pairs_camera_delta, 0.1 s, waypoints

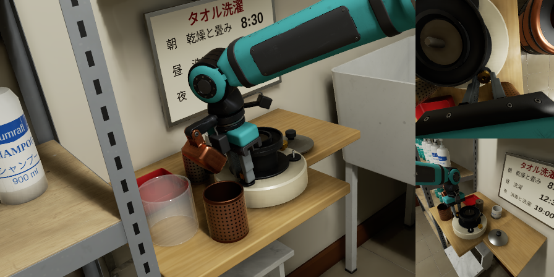R 75 73 913, 26 84 47, 60 23 -76, 25. Camera 518, -16 -90 -40

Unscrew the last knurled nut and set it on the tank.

position x=+4 y=+0 z=-2 rotation rx=-6.9 ry=-39.4 rz=-17.5 grip=-9
